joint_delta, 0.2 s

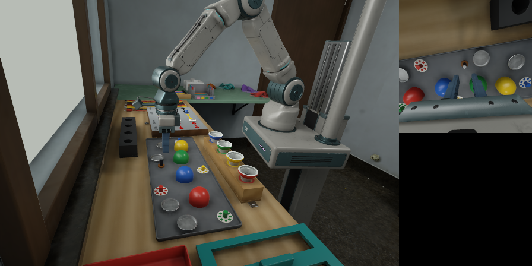R joints -17 37 5 102 -5 41 20, 542 183 83, -1 -1 -100, 9 -100 0, 28. Torso joints 497. Camera 525 828 408, -13 -91 -39, -99 11 8

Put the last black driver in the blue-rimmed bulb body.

R500528498476498493498500
